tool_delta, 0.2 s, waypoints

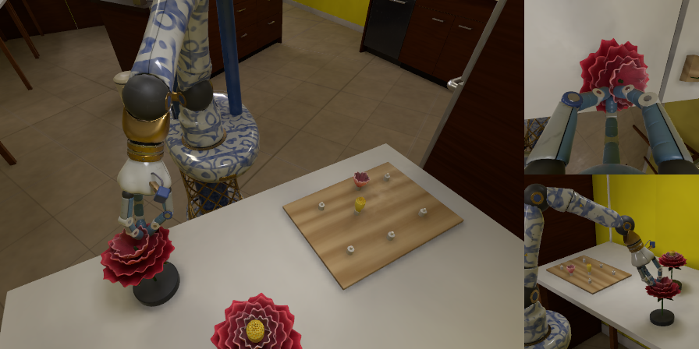R -244 445 321, -19 90 -40, -97 -23 -5, 5, tips 0 -10 146, 10 6 147, -9 5 146. Base. Camera 619, -2 69 73, 100 3 0

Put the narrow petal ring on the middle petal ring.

R500500500500500500510t500494500i505503500m495503500 B500500500
